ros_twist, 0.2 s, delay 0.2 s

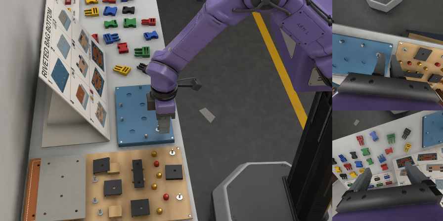R 597 -266 1104, 0 0 -100, 0 100 0, 94. L 473 174 913, 0 0 -100, -7 100 0, 18. Base. Camera 510 1043 1848, -3 -70 -71, -100 4 1

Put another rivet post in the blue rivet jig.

right_twist: {linear: {x: 0.000, y: 0.000, z: 0.000}, angular: {x: 0.00, y: 0.00, z: 0.00}}
right_gripper: {position: 0.094}
left_twist: {linear: {x: -0.037, y: 0.094, z: -0.031}, angular: {x: 0.00, y: 0.00, z: 0.00}}
left_gripper: {position: 0.020}
cmd_vel: {linear: {x: 0.000, y: 0.000}, angular: {z: 0.00}}
